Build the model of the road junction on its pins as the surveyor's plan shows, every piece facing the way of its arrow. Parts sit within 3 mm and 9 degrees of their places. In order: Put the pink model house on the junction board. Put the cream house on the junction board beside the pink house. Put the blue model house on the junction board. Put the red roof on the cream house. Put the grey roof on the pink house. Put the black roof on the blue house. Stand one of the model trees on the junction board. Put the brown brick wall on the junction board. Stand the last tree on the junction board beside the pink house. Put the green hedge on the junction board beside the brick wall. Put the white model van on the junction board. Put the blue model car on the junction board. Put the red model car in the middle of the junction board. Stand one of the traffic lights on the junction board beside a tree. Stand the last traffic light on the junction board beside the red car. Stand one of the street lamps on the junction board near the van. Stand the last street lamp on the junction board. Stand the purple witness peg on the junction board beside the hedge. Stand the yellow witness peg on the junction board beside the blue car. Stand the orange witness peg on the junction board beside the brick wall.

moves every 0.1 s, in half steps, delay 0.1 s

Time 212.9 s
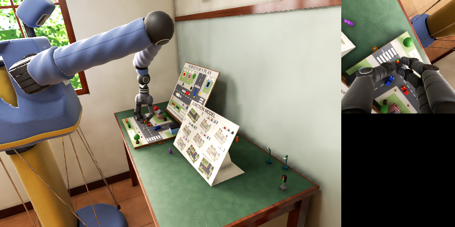C524 R442647548489599497403490524001t500486676i515514678m485505675e484512458

R454548531502490500500e508540553
R469536518502494500500
R483518509502496500500
hold
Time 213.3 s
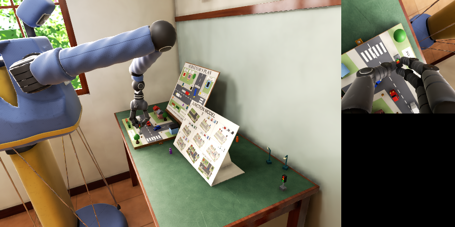C524 R433657554489599496402490517001t500486676i515514678m485505675e486520473

R500498502500500500500
hold
R498498502
R498500502
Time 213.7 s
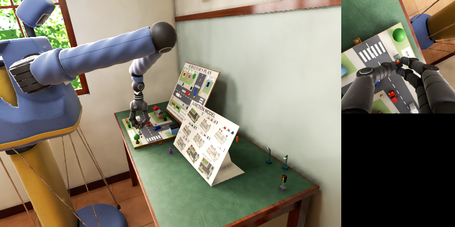C524 R433657554489599496402490516001t500486676i515514678m485505675e486521474

R500506502500502498500
R502508502500504498500
R502508502500504498500
R502508500
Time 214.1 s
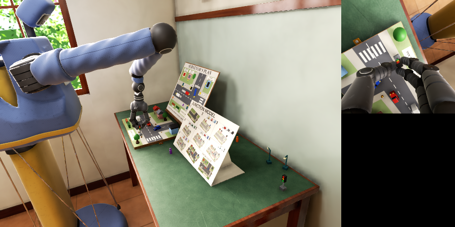C524 R434659554490599497402490518001t500486676i515514678m485505675e486522474

hold
R498502502
R498502502
R498502502
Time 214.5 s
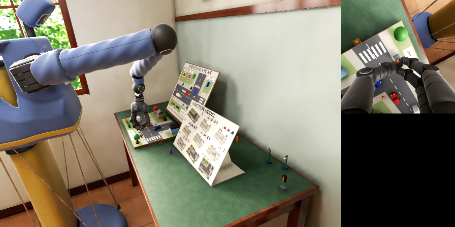C524 R434660554490599497402491519001t500486676i515514678m485505675e486523474

R498502502
R496502502
R496502502
R498502502
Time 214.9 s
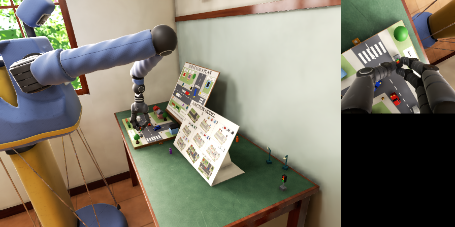C524 R434661554490599497402491519001t500486676i515514678m485505675e486524474

R498502502
R498502500
hold
R498502502
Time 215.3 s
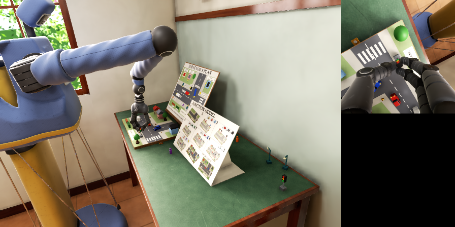C524 R434662554490599497402491519001t500486676i515514678m485505675e486525474

R498504502
R498506502t500505498i500491496
R498504502
R498498502
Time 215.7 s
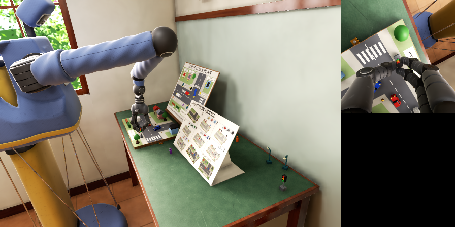C524 R434663554490599497402491519001t500487676i515514678m485505675e486526474

hold
hold
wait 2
R496498500
Rt500503499i500494498
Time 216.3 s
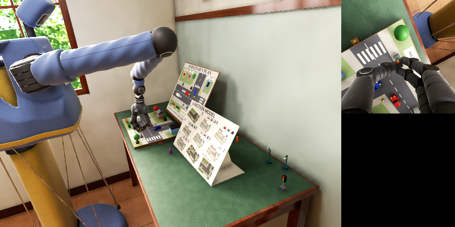C524 R434663554490599497402491519001t500486676i515514678m485505675e486526474

Rt500501500i500499500
R498498502t500499500i500501500m500501500
Rt500497500i500502500m500503500
Rt500496499i500503499m500504500
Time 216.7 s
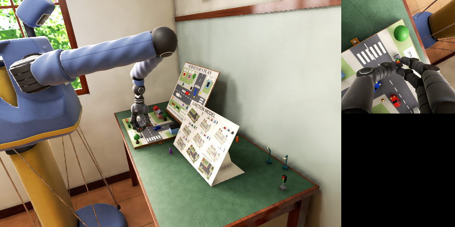C524 R434663554490599497402491519003t500485676i515516678m485505675e486526474

Rt500494500i500505500m500508501
Rt500495501i500505500m500511502
Rt500496501i500503500m500511502
Ri500501500
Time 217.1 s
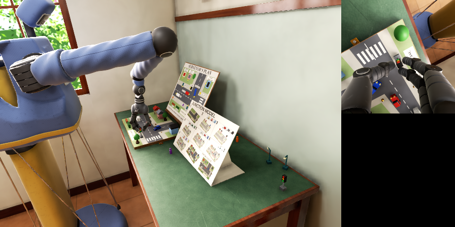C524 R434663554490599497402491519014t500480676i515520678m485513676e486526474

Rm500504501
R498494502t500499500
R498484502
R498468502m500501500
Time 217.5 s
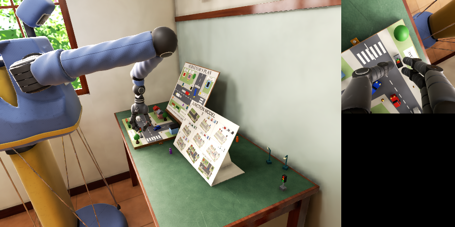C524 R434663554490599497402491519021t500478677i515521678m485520678e486526474

R496446502
R494432502500500496500
R492434501503500490500e491446491
R492446501505500488500e488448497
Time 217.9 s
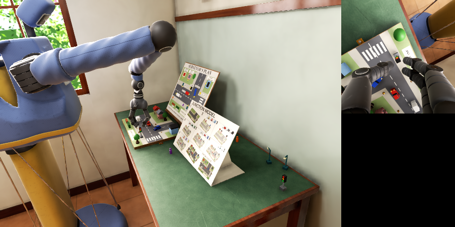C524 R434653554491600497402492519021t500477677i515521678m485521678e485518472

R494466502503500488500e494468500
R496482502503500490500e496486504
R496494502
hold
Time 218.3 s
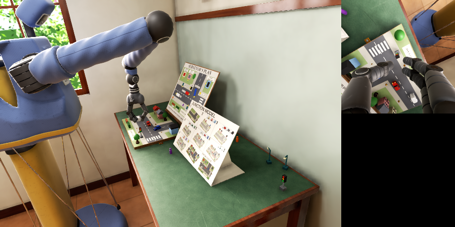C524 R433645554499600500402499518021t500477677i515521678m485521678e483511473

hold
B501499503
B506496514
B513492530
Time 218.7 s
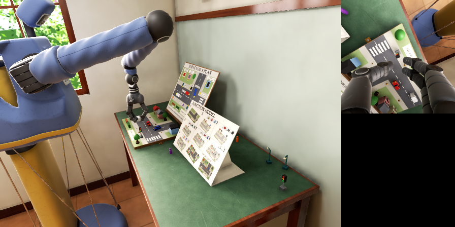C524 R433645555500600501402500518021t500477677i515521678m485521678e484510474

B518489541
B518489540
B512492528
hold
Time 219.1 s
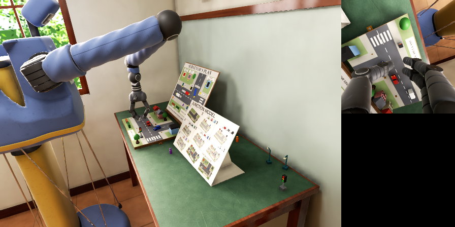C524 R437645565500600500400500508021t500477677i515521678m485521678e494511489

hold
hold
hold
hold
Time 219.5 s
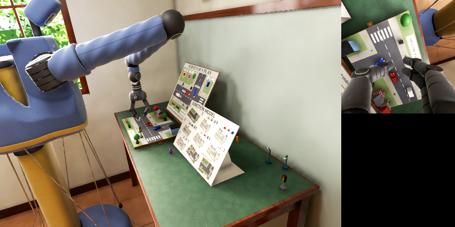C524 R435644567500600501400500506021t500477677i515521678m485521678e496510493

hold
hold
hold
R507492493500498500500t500498500i500501500m500502500
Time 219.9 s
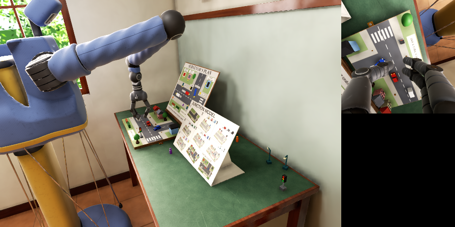C524 R437645567500600500400500506021t500477677i515521678m485521678e496510493

R522486482500494500500
R544476466500488500500t500499500
R562468453500484500500i500501500
R581458441500480500500e500468378
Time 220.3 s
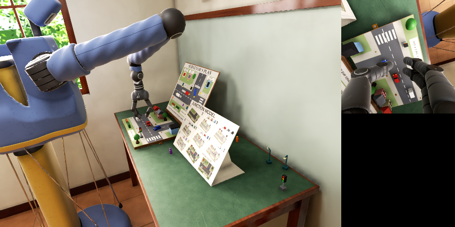C524 R441643563500600500400500502024t500476677i515522678m485523678e497509485

R589452432500476500500e492464368
R596450429500476500500e487468363
R596450429500476500500e481476370
R596450429500476500500e475478379
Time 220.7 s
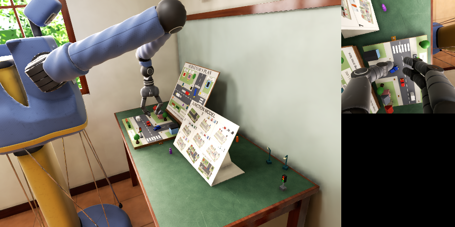C524 R460634549499600501401499485025t500476677i515523678m485523678e495502458

R596450429498476500500
R594450429498476500500
R594452429498476500500
R596452429500476500500e468486416
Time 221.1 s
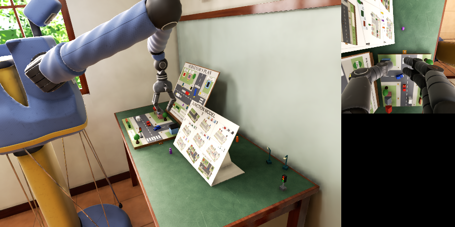C524 R481624534498600501405498468025t500476677i515523678m485523678e490497433

R595450431500476498500
R596450429498474498500
R596452429498474500500
R598456430498476500500e477490461
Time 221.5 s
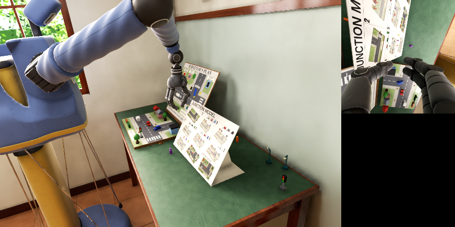C524 R501614518497600502413498451025t500476677i515523678m485523678e483495416

R598458430498476500500e480486469
R600462428496476497500e485490481
R604470431496476497500e492494490
R605480431496476499500e500498502
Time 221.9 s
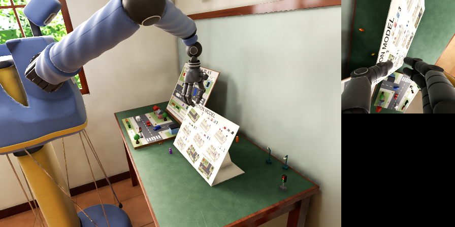C524 R522606503496600501423497436025t500476677i515523678m485523678e478493408

R607488432498474500500e506500511
R609498432496474499500e512502521
R608504430496476499500e516504530
R604514429496476497500e520510533
